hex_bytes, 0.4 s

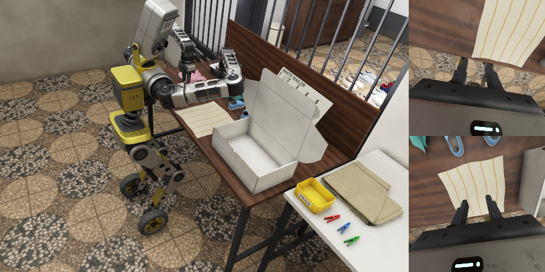R 168 841 1419, 0 100 0, 51 0 -86, 40. L -37 842 1472, 0 100 0, 50 0 -86, 40. Base. Camera 1824, 5 64 76, 100 -8 0

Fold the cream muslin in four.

85E7E68FA800800800A2D7C08C78F9800800800A227FF8007FD
